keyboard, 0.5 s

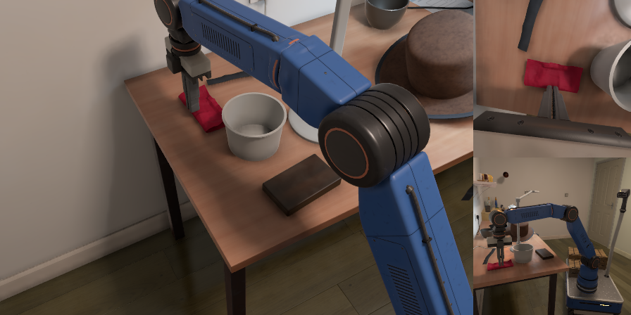R -119 780 856, 0 100 0, 52 0 -85, 4. Camera 1559, -1 75 66, 100 2 0

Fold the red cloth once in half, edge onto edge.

> a3 f22 s1 z3
